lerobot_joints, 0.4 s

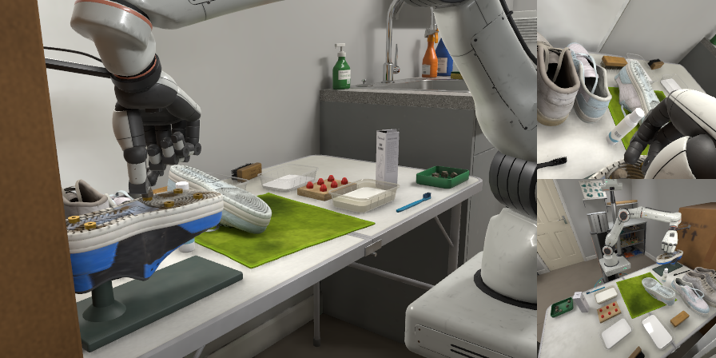R joints -56 26 77 -73 110 77, 500 402 864, 3 -2 -100, 62 -78 4, 9, tips 24 45 155, 25 88 157, 9 61 105, -14 57 94, -30 56 84. Torso joints 282. Base. Camera -164 844 1072, 66 -71 -24, -73 -68 -3
{"j1.pos": -56.2, "j2.pos": 25.9, "j3.pos": 76.9, "j4.pos": -72.6, "j5.pos": 110.2, "j6.pos": 76.6, "grip.pos": 6, "thumb_x.pos": 24.3, "thumb_y.pos": 44.9, "thumb_z.pos": 154.9, "index_x.pos": 25.2, "index_y.pos": 88.3, "index_z.pos": 156.9, "middle_x.pos": 8.7, "middle_y.pos": 61.4, "middle_z.pos": 105.4, "ring_x.pos": -13.7, "ring_y.pos": 57.1, "ring_z.pos": 93.7, "little_x.pos": -30.5, "little_y.pos": 55.6, "little_z.pos": 84.4, "t1.pos": 282.1, "forward.pos": 0.0, "left.pos": 0.0, "turn_left.pos": 0.0}

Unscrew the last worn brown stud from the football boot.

{"j1.pos": -54.4, "j2.pos": 38.0, "j3.pos": 59.4, "j4.pos": -83.2, "j5.pos": 138.9, "j6.pos": 75.1, "grip.pos": 6, "thumb_x.pos": 24.5, "thumb_y.pos": 45.0, "thumb_z.pos": 154.9, "index_x.pos": 25.2, "index_y.pos": 87.9, "index_z.pos": 156.8, "middle_x.pos": 8.6, "middle_y.pos": 61.6, "middle_z.pos": 105.7, "ring_x.pos": -13.8, "ring_y.pos": 56.9, "ring_z.pos": 93.5, "little_x.pos": -29.7, "little_y.pos": 55.3, "little_z.pos": 84.0, "t1.pos": 282.2, "forward.pos": -0.1, "left.pos": 0.1, "turn_left.pos": 0.0}
